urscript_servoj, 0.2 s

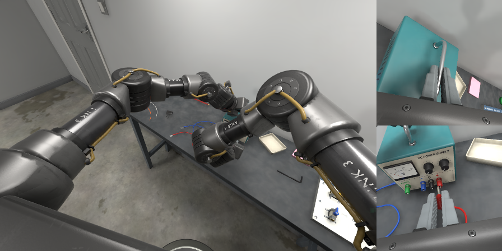R joints 96 -20 -137 94 -83 -35 56, 581 -65 70, 77 -29 -57, -35 -94 0, 10. L joints 84 6 -98 67 -30 -10 -43, 715 -86 139, 50 -58 -64, -30 -81 50, 8. Torso joints 773. Camera 126 21 619, 66 18 -73, 26 -97 0
servoj([1.6710, -0.3436, -2.3957, 1.6345, -1.4569, -0.6155, 0.9707]) # right
rq_move(232) # right
servoj([1.4721, 0.1102, -1.7188, 1.1698, -0.5209, -0.1759, -0.7522]) # left
rq_move(237) # left
set_torso([0.773])

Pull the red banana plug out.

servoj([1.6783, -0.3297, -2.3926, 1.6519, -1.4525, -0.6183, 0.9704]) # right
rq_move(255) # right
servoj([1.4697, 0.1088, -1.7215, 1.1625, -0.5178, -0.1667, -0.7604]) # left
rq_move(255) # left
